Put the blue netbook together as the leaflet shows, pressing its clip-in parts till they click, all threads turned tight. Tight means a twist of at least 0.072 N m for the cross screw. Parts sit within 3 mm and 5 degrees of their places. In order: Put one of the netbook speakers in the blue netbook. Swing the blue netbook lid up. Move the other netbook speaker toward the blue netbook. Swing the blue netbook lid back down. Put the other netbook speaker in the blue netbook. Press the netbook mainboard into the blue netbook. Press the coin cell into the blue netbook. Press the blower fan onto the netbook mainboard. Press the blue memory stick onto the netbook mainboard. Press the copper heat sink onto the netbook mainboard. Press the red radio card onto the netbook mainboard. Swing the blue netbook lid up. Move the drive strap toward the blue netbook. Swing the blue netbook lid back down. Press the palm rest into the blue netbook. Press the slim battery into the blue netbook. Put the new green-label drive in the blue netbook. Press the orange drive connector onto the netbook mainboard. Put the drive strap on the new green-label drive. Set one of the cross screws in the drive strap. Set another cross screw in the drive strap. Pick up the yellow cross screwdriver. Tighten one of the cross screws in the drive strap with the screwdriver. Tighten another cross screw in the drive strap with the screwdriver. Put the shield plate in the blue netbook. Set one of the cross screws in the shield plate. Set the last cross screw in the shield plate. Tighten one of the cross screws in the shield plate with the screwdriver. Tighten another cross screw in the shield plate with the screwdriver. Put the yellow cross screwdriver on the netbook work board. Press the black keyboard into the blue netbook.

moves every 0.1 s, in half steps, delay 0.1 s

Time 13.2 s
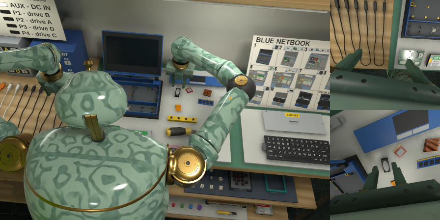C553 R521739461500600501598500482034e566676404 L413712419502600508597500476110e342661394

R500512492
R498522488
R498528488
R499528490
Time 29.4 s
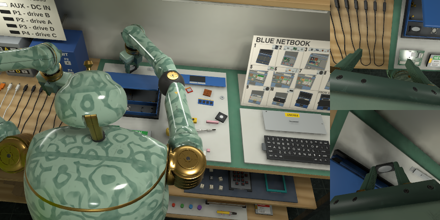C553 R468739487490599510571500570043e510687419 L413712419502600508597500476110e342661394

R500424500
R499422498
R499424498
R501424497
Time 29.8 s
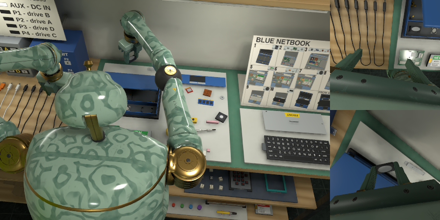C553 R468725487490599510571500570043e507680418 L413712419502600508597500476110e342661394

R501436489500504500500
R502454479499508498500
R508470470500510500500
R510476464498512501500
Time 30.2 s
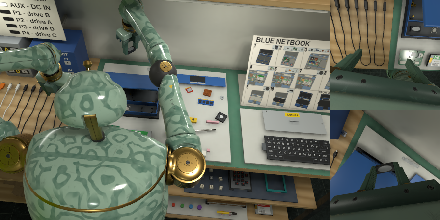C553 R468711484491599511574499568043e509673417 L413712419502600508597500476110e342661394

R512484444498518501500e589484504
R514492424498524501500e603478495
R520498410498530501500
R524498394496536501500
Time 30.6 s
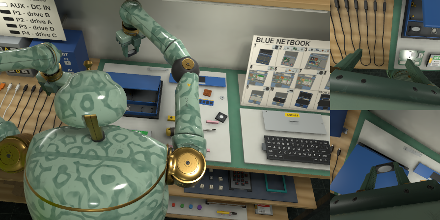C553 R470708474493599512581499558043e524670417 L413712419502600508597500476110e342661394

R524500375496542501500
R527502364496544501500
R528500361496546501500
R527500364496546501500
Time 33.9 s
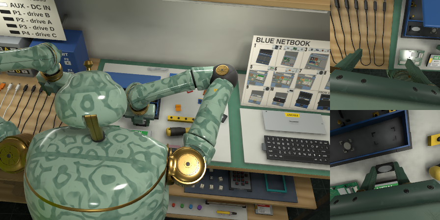C553 R483748416501599513600500492043e551671411 L413712419502600508597500476110e342661394

R499500498
hold
R499500498500500500510 L506504500502500499460
R499500498500500500509 L520514504506498498460
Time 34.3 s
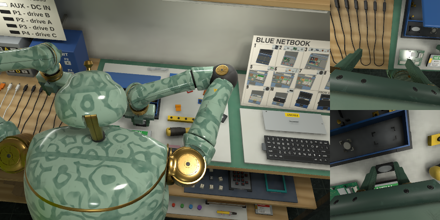C553 R483748416501599513600500492053e551671411 L414712419502600509597500476089e343661394

R502496499 L542528512512494498460
R502492499 L569546520522488497460
R500482500 L589562525528486496460
R499466498 L598568526529486493470
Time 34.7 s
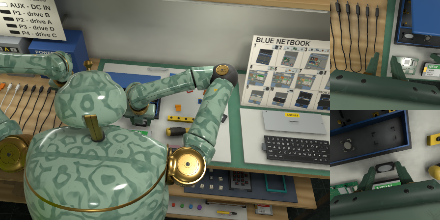C553 R483747416501599513600500492052e551671411 L424720423502598520598501482018e349660401

R500452500502500499500 L594568525529486493500
R505442503506500500500 L579566519525488494500
R510440513518500498500 L556558512519492494500
R518442526535498498500 L529544506
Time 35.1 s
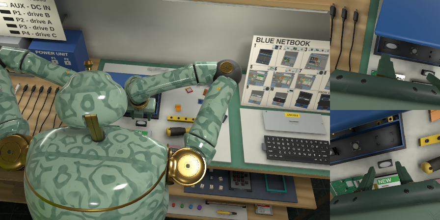C553 R483736416501599517600500492052e552664408 L442734428502593538600501492000e370661416

R526448536549500495500 L509532501
R532452542555500495500e515468474 L502522499
R528460544549500497500e513482481 L500514500
R521470542535500498500e512496490 L500508500
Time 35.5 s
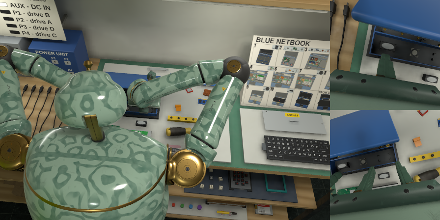C553 R490725426503585553600500493052e556655402 L444741428503592540600500493000e375666420

R511482536520500498500e507500496
R506494525e504508501
R502498514
hold
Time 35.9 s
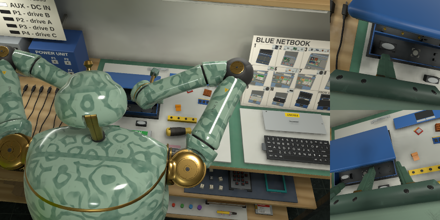C553 R492723431504580560600500493052e558656401 L444741428503592540600500493000e375666420

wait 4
R499500498
hold
hold
R499500498502500499460
R499500498502500499460
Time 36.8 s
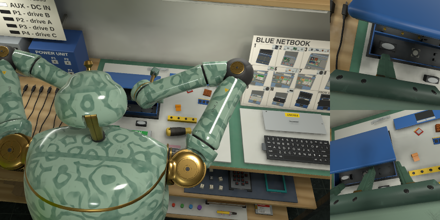C553 R491723432504580560600500493052e558656401 L444741429503592540600500493000e375666420

R499498498500500500460
R501498497500500500481
hold
R500500500
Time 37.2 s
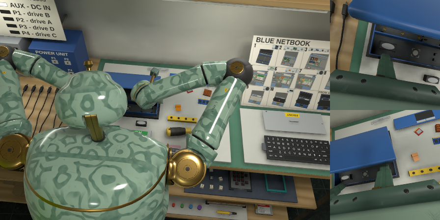C553 R491723431504579561600500493000e557656401 L444741429503592540600500493000e375666420

hold
R501496502
R501494504
R501486510498500501500
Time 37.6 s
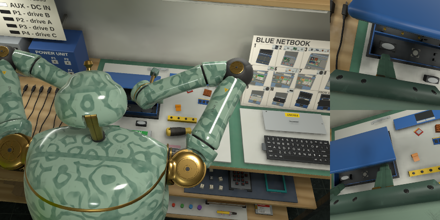C553 R492723432504579561600500493000e558656401 L444741429503592540600500493000e375666420

R501480516494500500500
R501468525489500499500
R501456531485500500500
R502448541484500503500
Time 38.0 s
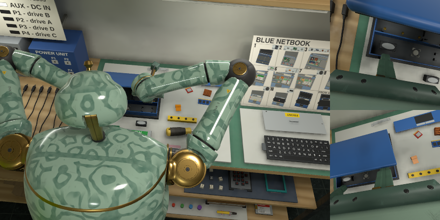C553 R492719435504582557600499493000e559655400 L444741428503591540600500493000e375666420

R503446549484500503500
R505450557490500501500 L500502500
R504454561496500499500
R506458565
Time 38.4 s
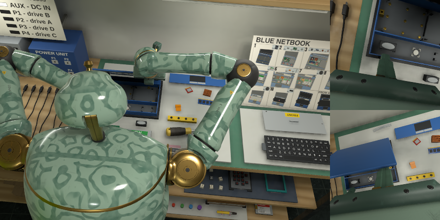C553 R493707446503588548600500493000e559653399 L444741428503591540600500493000e375666420

R504462568
R505468570
R506472574
R507478575506500500500
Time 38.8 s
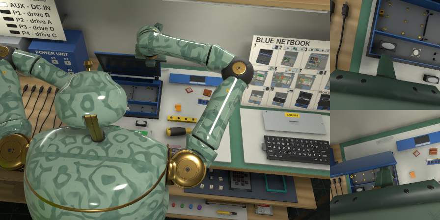C553 R493700458503588547600500493000e557654401 L444741428503592540600500493000e375666420

R505486576510500499500
R505494578516500499500
R506502580521500500500
R505510578527500498500
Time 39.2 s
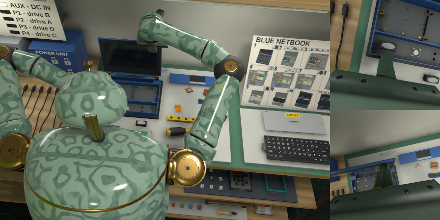C553 R495697477504584553600500493000e551659407 L444741428503592540600500493000e375666420

R504514574529500497500
R505516563527500498500
R503518551523500499500
R502514535516500499500
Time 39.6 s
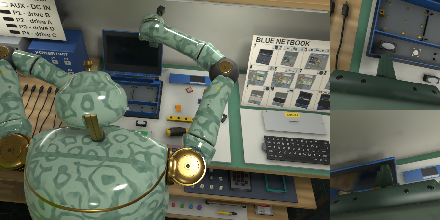C553 R496700491505574568600499493000e550666410 L444741428503592540600500493000e375666420

R502508518513500500500
R499496496
R498486480
R499484475502500499500
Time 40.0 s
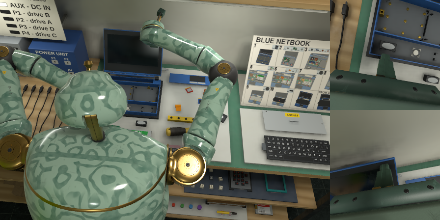C553 R496702494505568573600500493000e550667410 L444742429503592540600500493000e375666420

R500486479
hold
R499496496
hold
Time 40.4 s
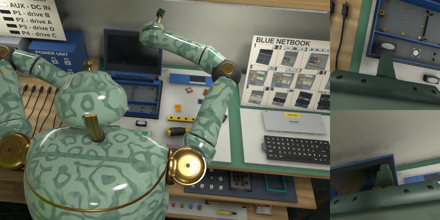C553 R496699491505568573600500493000e552665409 L444742429503592540600500493000e375666420

hold
R499506484 L499498498502500499540
R497514463 L499498498502500499540
R496528434 L499492498500500500540
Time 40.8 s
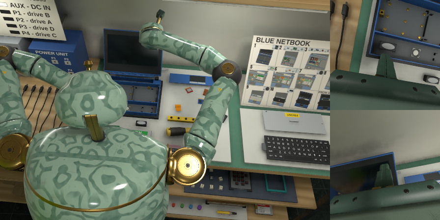C553 R495701487505568573600500493000e554665408 L444742429503591541600500492031e375666420

R495538411 L504482499498500501527
R497546396496498499500 L513470496496500501500
R507546389489498499500 L531462490492500500500
R532540387479496500500 L566470482482500502500
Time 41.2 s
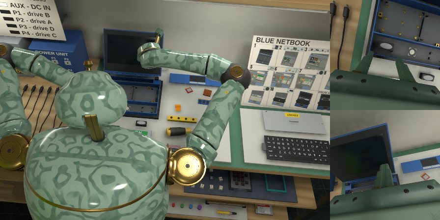C553 R495708470505569573600499494000e559665405 L445737428503592539600500492058e376664420

R558534390466494500500 L601482475470500503500
R581532389454492500500 L625492470463500503500e614510523
R589526389449490499500 L630500466461500502500e615524519
R590522386447490498500 L611510467465500501500e602532512
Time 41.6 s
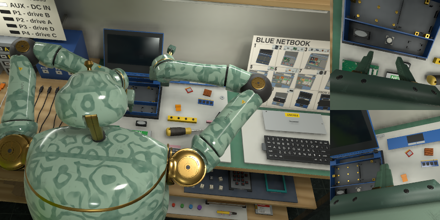C553 R508715446502584554600499499000e573664394 L467734423501598518600501493058e394661422

R592520385447490498500 L588520475473500500500e584538507
R587520389448490500500 L550524486485500500500
R581516397451490498500 L522522495
R561512420462492499500 L504514499499500498500
